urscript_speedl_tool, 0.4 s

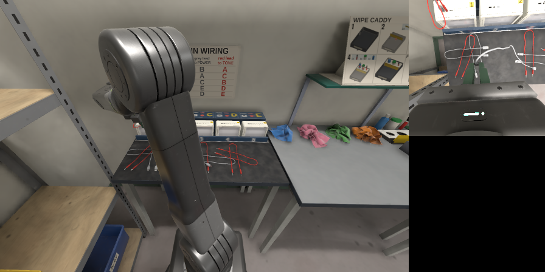R -274 399 593, 0 94 35, 100 0 1, 11. Base. Head 3 38. Camera 623, 0 62 79, 100 0 0

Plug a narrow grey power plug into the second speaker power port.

speedl(in_tool([0.204, 0.073, 0.123, -0.01, 0.40, 0.03]), a=5)
rq_move(254)
set_base([0.000, 0.000, 0.000])
set_head([0.00, 0.00])
